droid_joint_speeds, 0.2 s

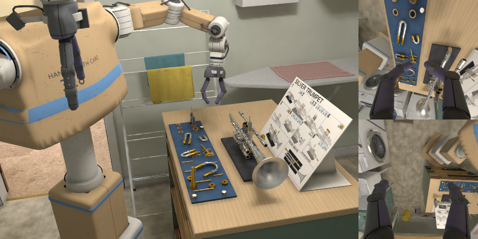R joints 163 27 -124 106 -84 61 27, 296 -258 569, 0 0 -100, -57 82 0, 126, tips 0 -74 146, 0 74 147. L joints 96 83 -118 77 -70 21 -53, 254 563 193, -2 -27 -96, 74 65 -20, 25, tips 0 21 146, 0 -20 147. Torso joints 717. Base. Camera 728 -716 784, -40 80 -44, 91 42 -6

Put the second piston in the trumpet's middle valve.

[-0.01, 0.00, -0.01, -0.01, 0.00, 0.00, -0.01, 0.00, 0.000, 0.000, 0.000, 0.000, 0.000, 0.000, -0.22, 0.64, -0.04, 0.35, 0.32, -0.47, -0.30, 0.81, 0.000, 0.000, 0.000, 0.000, 0.000, 0.000, 0.000, 0.000, 0.000, 0.00]
